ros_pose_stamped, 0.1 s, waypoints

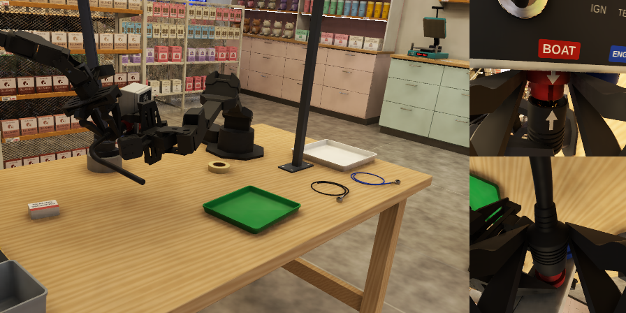R 228 -89 177, 14 50 -85, -83 -41 -38, 33. L 201 -44 185, -97 -22 -3, 0 15 -99, 36. Camera 1154 -553 477, -69 65 -32, 66 75 8
right_pose: {position: {x: 0.2280, y: -0.0895, z: 0.1770}, orientation: {x: -0.836, y: 0.477, z: 0.064, w: 0.263}}
right_gripper: {position: 0.0333}
left_pose: {position: {x: 0.2013, y: -0.0445, z: 0.1847}, orientation: {x: -0.407, y: -0.593, z: 0.512, w: 0.470}}
left_gripper: {position: 0.0360}

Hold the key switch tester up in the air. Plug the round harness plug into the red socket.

right_pose: {position: {x: 0.2280, y: -0.0894, z: 0.1770}, orientation: {x: -0.836, y: 0.477, z: 0.069, w: 0.263}}
right_gripper: {position: 0.0277}
left_pose: {position: {x: 0.2013, y: -0.0443, z: 0.1844}, orientation: {x: -0.403, y: -0.596, z: 0.510, w: 0.472}}
left_gripper: {position: 0.0316}
